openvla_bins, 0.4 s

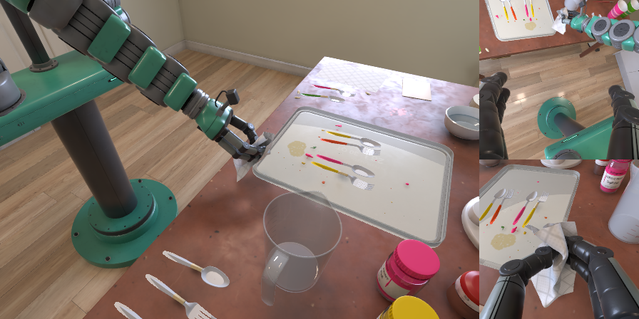R 40 -21 611, 79 56 26, -24 67 -71, 0, tips 0 -6 144, 12 2 145, -12 4 147. L -125 -521 677, 15 98 15, -76 21 -61, 126, tips 0 75 145, 12 -74 147, -12 -74 147. Camera 1275, -2 -73 -68

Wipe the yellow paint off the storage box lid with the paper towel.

128 128 128 128 128 128 0 128 128 128 128 128 128 128 128 128 128 128 128 128 128 128 255 128 128 128 128 128 128 128 128 128
